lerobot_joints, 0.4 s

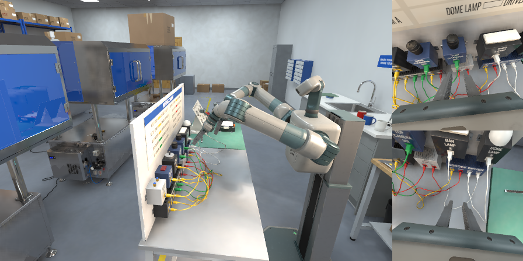R joints 126 56 -118 123 -90 73 64, 574 -305 1056, 34 0 -94, 0 -100 0, 30. L joints 116 2 -111 91 -101 68 92, 706 -91 1062, 58 -1 -82, -1 -100 1, 34. Torso joints 678. Base. Camera 542 1183 1623, 11 -93 -35, -99 -12 0
{"right_j1.pos": 126.1, "right_j2.pos": 56.5, "right_j3.pos": -117.7, "right_j4.pos": 123.0, "right_j5.pos": -90.2, "right_j6.pos": 73.3, "right_j7.pos": 64.5, "right_grip.pos": 24, "left_j1.pos": 115.6, "left_j2.pos": 2.3, "left_j3.pos": -111.1, "left_j4.pos": 90.6, "left_j5.pos": -100.7, "left_j6.pos": 68.3, "left_j7.pos": 92.1, "left_grip.pos": 26, "t1.pos": 677.8, "forward.pos": 0.0, "left.pos": 0.0, "turn_left.pos": 0.0}

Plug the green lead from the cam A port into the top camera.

{"right_j1.pos": 126.0, "right_j2.pos": 56.4, "right_j3.pos": -117.8, "right_j4.pos": 122.9, "right_j5.pos": -90.3, "right_j6.pos": 73.2, "right_j7.pos": 64.5, "right_grip.pos": 24, "left_j1.pos": 119.4, "left_j2.pos": 4.0, "left_j3.pos": -106.0, "left_j4.pos": 98.7, "left_j5.pos": -88.7, "left_j6.pos": 73.6, "left_j7.pos": 93.6, "left_grip.pos": 26, "t1.pos": 678.7, "forward.pos": 0.0, "left.pos": 0.0, "turn_left.pos": 0.0}
